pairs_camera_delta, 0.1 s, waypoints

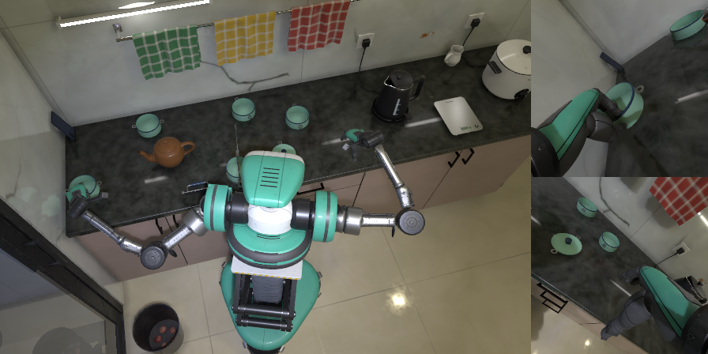R 355 -120 1794, 0 52 86, -32 -81 49, 96, tips 15 -12 123, 21 106 124, 4 106 125, -13 107 122, -28 104 102. L -754 89 1789, -11 33 94, 47 85 -25, 0, tips 15 -39 124, 23 -49 125, 5 -50 125, -10 -42 56, -22 -41 51. Base. Camera 2518, -1 -52 -85

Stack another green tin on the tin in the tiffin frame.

R: position x=+1 y=+0 z=+1 | L: position x=+3 y=-2 z=-1 rotation rx=+0.0 ry=+0.2 rz=-0.1 thumb thumb_x=+5 thumb_y=-30 thumb_z=-16 index index_x=-4 index_y=+17 index_z=-8 middle middle_x=-1 middle_y=+14 middle_z=-9 ring ring_x=+0 ring_y=+0 ring_z=+0 little little_x=+0 little_y=+0 little_z=+0 | base forward=+0 left=+0 turn_left=+0.0
